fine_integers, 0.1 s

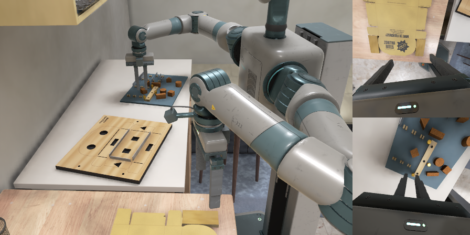R 463 -515 81, 0 1 -100, -99 11 0, 26. L 355 364 208, 0 0 -100, 0 -100 0, 128. Base. Camera 516 980 761, -12 -86 -50, -99 16 -3
46349,-51537,8052,-20915,23352,79,2600,35460,36397,20753,31379,28,0,12800,0,0,0

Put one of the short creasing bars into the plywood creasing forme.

44326,-57869,7998,-19909,24302,-13,2600,35465,36401,20729,31371,26,-7,12800,23,5,1
